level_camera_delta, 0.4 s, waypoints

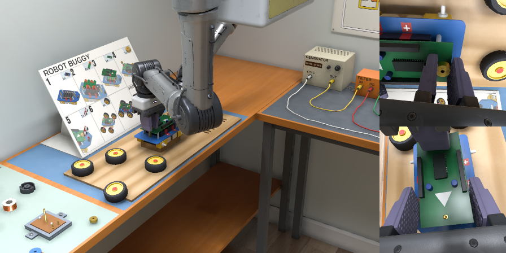R -80 731 1564, -46 57 -68, -83 0 56, 63. L -130 726 1488, 0 100 0, -67 0 -74, 16. Base. Camera 1672, 0 44 90, 100 1 0

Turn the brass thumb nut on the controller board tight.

R500500500500500500484 L499500500500595500484 B500500500
